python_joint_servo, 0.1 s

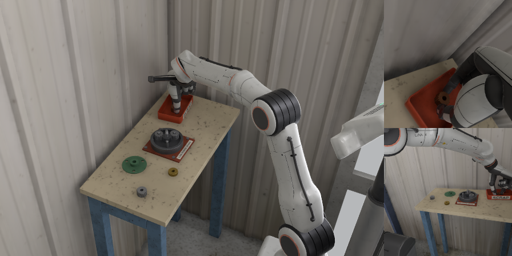R joints 31 25 83 -37 47 29, 652 -407 774, 1 0 -100, 52 -85 0, 11, tips 20 44 176, 23 89 178, 9 64 89, -14 61 79, -31 59 72. Torso joints 229. Camera 17 874 1880, 31 -70 -65, -91 -42 2
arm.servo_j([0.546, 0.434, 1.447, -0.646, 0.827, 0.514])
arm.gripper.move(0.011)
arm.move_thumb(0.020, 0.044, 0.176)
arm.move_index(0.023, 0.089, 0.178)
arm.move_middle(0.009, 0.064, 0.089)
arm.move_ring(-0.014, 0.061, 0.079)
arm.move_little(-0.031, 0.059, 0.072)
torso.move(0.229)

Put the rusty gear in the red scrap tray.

arm.servo_j([0.546, 0.434, 1.445, -0.645, 0.832, 0.508])
arm.gripper.move(0.010)
arm.move_thumb(0.020, 0.043, 0.176)
arm.move_index(0.023, 0.090, 0.178)
